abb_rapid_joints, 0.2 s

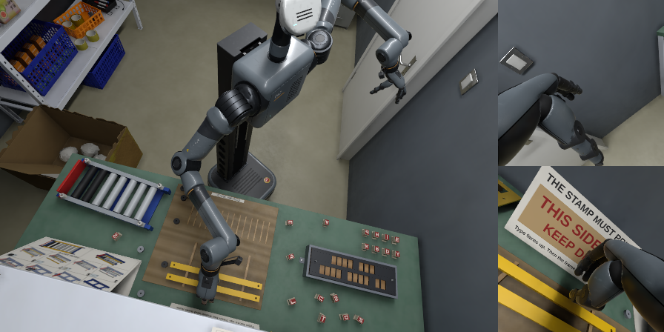R joints -16 42 20 99 16 -69 51, 401 -656 128, 1 -1 -100, 51 -86 2, 24, tips 17 27 124, 25 68 125, 6 67 125, -13 40 67. L joints 89 138 -98 128 -101 51 -140, 399 442 324, 0 0 -100, -90 -43 0, 96, tips 17 13 122, 29 -106 123, 6 -107 125, -18 -107 121. Torso joints 798. Base. Camera 426 -621 1178, -23 37 -90, 72 68 9
T_ROB_R: MoveAbsJ [-16.3,41.6,19.9,99.1,16.3,-68.9,50.6], vmax, fine, tool0;
T_ROB_R: g_MoveTo 24.1;
T_ROB_R: Set_thumb [16.6,26.8,123.6];
T_ROB_R: Set_index [25.4,67.5,124.9];
T_ROB_R: Set_middle [5.6,67.2,124.6];
T_ROB_R: Set_ring [-13.1,40.3,66.6];
T_ROB_L: MoveAbsJ [89.2,138.4,-97.5,128.2,-100.8,50.7,-139.5], vmax, fine, tool0;
T_ROB_L: g_MoveTo 96.0;
T_ROB_L: Set_thumb [16.9,12.6,122.0];
T_ROB_L: Set_index [29.1,-106.0,123.5];
T_ROB_L: Set_middle [5.6,-106.9,124.6];
T_ROB_L: Set_ring [-18.0,-107.0,121.0];
Set_torso [798.4];
Set_base [0.0,0.0,0.0];

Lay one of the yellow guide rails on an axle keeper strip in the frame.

T_ROB_R: MoveAbsJ [-15.6,40.0,18.0,95.7,14.7,-65.7,50.9], vmax, fine, tool0;
T_ROB_R: g_MoveTo 25.2;
T_ROB_R: Set_thumb [16.7,26.4,123.6];
T_ROB_R: Set_index [25.2,67.9,124.9];
T_ROB_R: Set_middle [5.6,67.5,124.6];
T_ROB_R: Set_ring [-13.2,40.3,66.7];
T_ROB_L: MoveAbsJ [89.2,138.3,-97.5,128.1,-100.8,50.7,-139.5], vmax, fine, tool0;
Set_base [-0.1,0.0,0.0];
